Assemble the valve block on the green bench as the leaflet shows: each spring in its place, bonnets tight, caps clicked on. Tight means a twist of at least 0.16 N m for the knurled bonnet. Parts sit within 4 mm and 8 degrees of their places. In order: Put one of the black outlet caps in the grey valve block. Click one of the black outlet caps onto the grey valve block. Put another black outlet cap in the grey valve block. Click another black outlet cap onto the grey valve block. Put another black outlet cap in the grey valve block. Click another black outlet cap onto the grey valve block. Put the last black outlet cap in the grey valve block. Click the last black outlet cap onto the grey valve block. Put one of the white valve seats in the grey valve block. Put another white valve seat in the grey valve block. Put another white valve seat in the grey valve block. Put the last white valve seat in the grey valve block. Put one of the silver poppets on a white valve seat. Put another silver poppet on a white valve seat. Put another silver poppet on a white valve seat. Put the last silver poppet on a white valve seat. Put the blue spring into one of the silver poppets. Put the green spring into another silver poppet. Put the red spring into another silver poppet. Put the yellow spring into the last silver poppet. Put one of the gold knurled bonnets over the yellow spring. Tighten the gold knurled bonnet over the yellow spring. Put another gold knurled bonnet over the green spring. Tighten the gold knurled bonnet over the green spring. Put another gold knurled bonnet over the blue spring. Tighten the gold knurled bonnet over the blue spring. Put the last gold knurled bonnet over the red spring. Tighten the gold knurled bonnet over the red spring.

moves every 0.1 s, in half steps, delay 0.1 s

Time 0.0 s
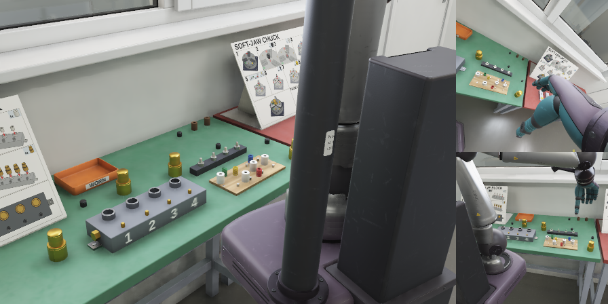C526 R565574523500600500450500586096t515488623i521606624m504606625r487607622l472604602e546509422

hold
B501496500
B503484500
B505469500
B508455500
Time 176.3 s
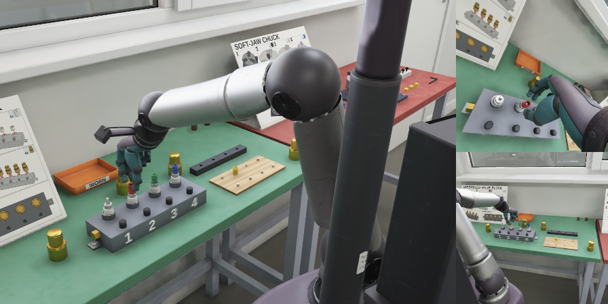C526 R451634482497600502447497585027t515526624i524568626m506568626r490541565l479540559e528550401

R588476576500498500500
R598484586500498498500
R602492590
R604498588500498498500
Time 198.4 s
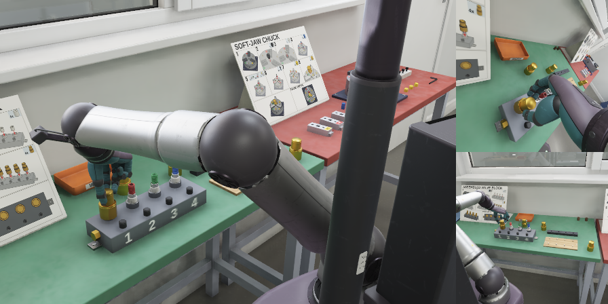C526 R439636470501600499500501600032t515523625i524570625m507570625r490541560l479540556e509565387

R502500498500374502500
R502498498500384502500l500500502
R502494498502394504500l500500502
R500492500502402504500r500500501
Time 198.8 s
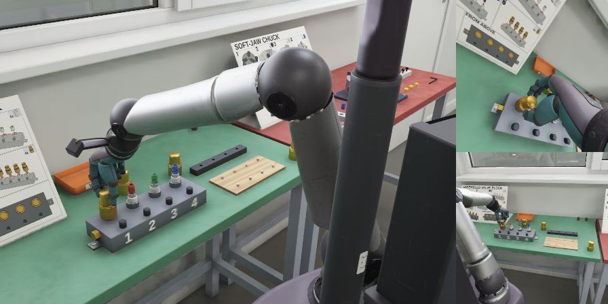C526 R439637470502600499432502573032t515523625i524570625m507570626r490540565l478540558e526550406

R502492500500404504500e530490586
R500492500500404504500
R500492500500400504500
R500494500498390504500
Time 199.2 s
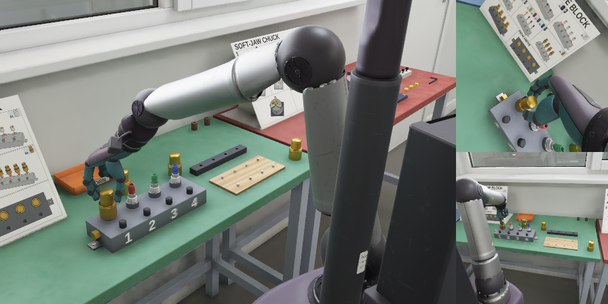C526 R439637470502600500403502525032t515523625i524570625m507570626r490540566l478540559e532547421

R500496500498378502500
R500496500496368502500
R502496500498364502500e432554588
R502496500496364502500l501499500
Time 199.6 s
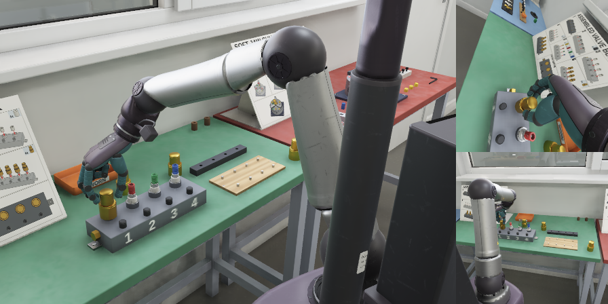C526 R439636470502600501409502458032t515523625i524570625m507570626r490540566l478540559e527551435

R504498500496364502500
R504498500496364500500
R504498502498366500500e414586552
R502498502498366500500
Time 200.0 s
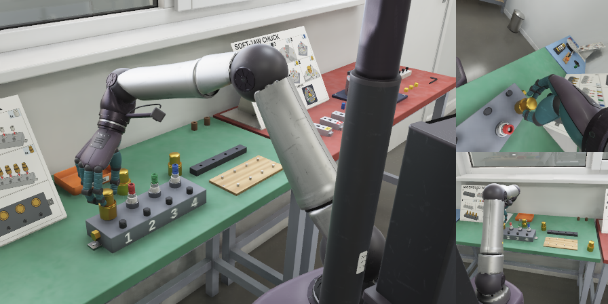C526 R439636470500600501467501405032t515523625i524570625m507570626r490540566l479539559e514562448

R502498500498376500500
R502498500498414498500
R504496500500456498500
hold
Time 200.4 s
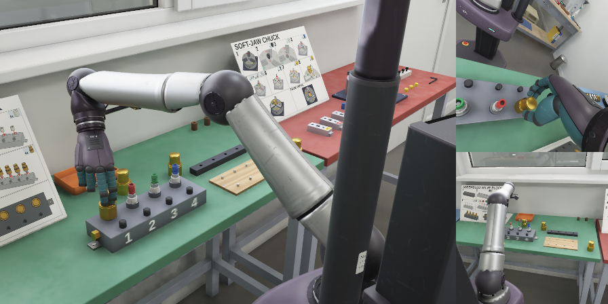C526 R439636470499600500537500407032t515523625i524570625m507571626r490540566l479539559e502575453

R504498498500496500500
hold
hold
R502498500t500503500i500498500m500498500
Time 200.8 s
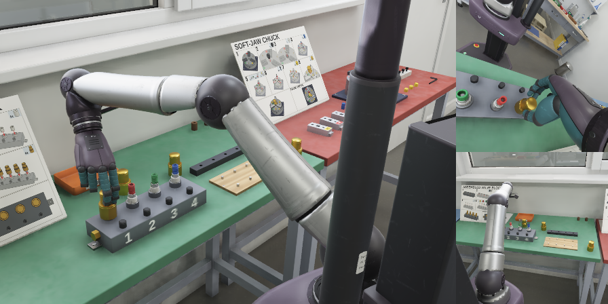C526 R439636470500600500543500410032t515523625i524570625m507570626r490540566l479539559e501576452

Rt500506500i500495500m500494500
R502498500500502500500t500506500i500495500
R502498500500506500500t500501500i500494500m500494500
R502498498500512500500i500494500m500499500
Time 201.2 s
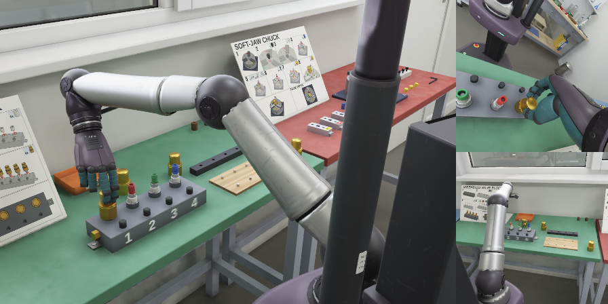C526 R439636470500600500543500409024t515526625i524566626m507566626r490540566l479539559e501576453

R504498498500524500500t500504499i500499500m500498499
R504498500500536500500t500510498i499498499m499497498r500500499
R502498500500560500500t501513497i499497498m499495498r500500497l500500497
R502498500500582500500l501500497e546450488
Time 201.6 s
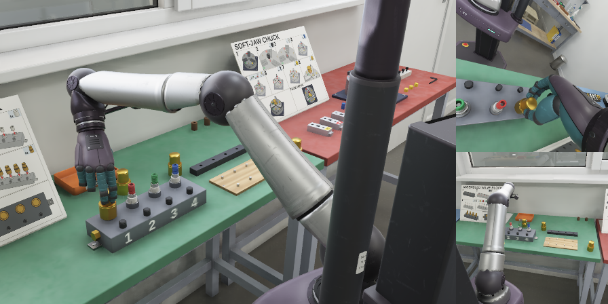C526 R439636470500600500528500404023t514527625i524564626m506565625r490540566l479539559e503575453

R502498498500606502500i499496499r500500497
R502498498500622502500r500500497l501501497
R502498498500630502500i499495499m500494498
R502498500500634500500t502513497r499500497l500500498
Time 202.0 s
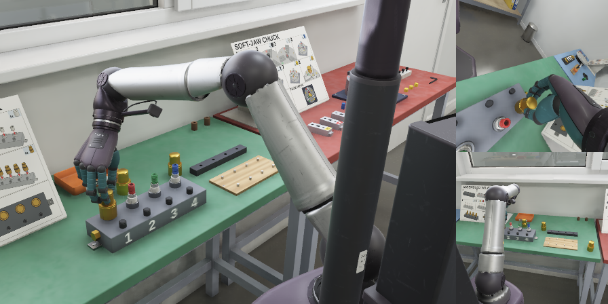C526 R439636470500600500467500406022t515527625i524564625m506565625r491540562l480539555e512564450

R502498500500636500500t502514496i499494498m500494498r499500497l500500498e574432416
R504498500502636500500l500500498
R504498500502634502500r500501498l500501498
R504498500502630502500
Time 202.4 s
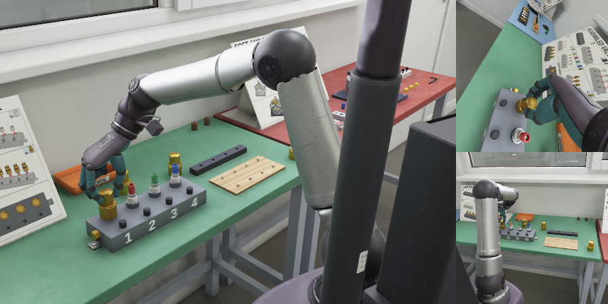C526 R439636470501600500409501458022t515528624i524564625m506565625r490540559l479540553e525552437

R504498500502618502500
R504498500502604500500t502513497m500493498r500501499l500501499
R502498500502594500500
R502498500502590500500e484504418
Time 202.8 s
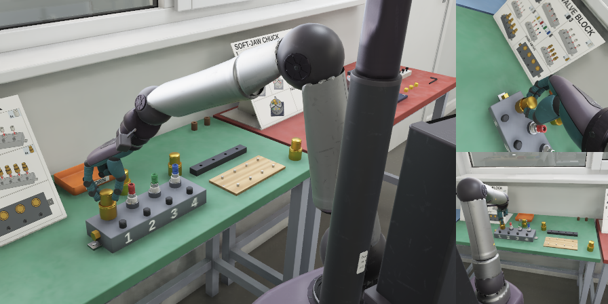C526 R439636470501600499403501526022t515529624i524565625m506565626r490541557l478541551e533547424

R502498500502590500500t501512497i499492498m500492497r500501499l500501500
R502498498502592500500
R502498500502604498500
R502498500502618498500e404566370
